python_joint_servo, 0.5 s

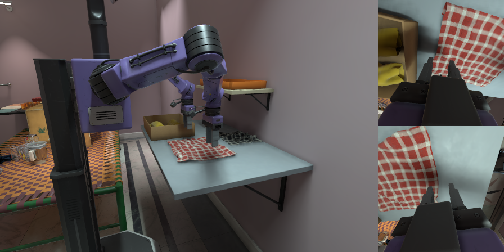R joints 116 41 51 112 -58 -75 83, 458 -164 893, 2 0 -100, 1 -100 0, 40. L joints 116 34 52 111 -57 -73 87, 457 124 893, 2 0 -100, 0 -100 0, 39. Torso joints 740. Base. Camera 57 -903 1191, 36 90 -26, 93 -37 -1
right.servo_j([2.031, 0.714, 0.893, 1.963, -1.016, -1.309, 1.451])
right.gripper.move(0.040)
left.servo_j([2.024, 0.587, 0.911, 1.930, -0.993, -1.267, 1.517])
left.gripper.move(0.039)
torso.move(0.740)
base.move(0.000, 0.000, 0.000)

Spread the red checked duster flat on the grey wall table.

right.servo_j([2.038, 0.720, 0.889, 1.980, -1.001, -1.319, 1.457])
left.servo_j([2.029, 0.591, 0.907, 1.946, -0.979, -1.275, 1.525])
